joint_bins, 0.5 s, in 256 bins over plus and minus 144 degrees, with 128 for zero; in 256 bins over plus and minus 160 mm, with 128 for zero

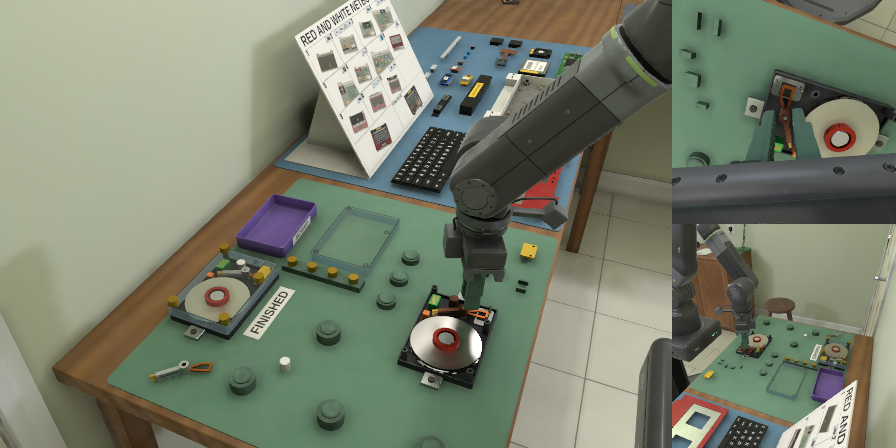R joints -2 30 112 0 38 -21, 415 -52 45, 0 0 -100, -39 92 0, 17. Torso joints 409. Base. Camera 320 574 616, 35 -73 -59, -91 -42 -2

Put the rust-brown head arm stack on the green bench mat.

128 129 128 128 127 129 38 128 128 128 128
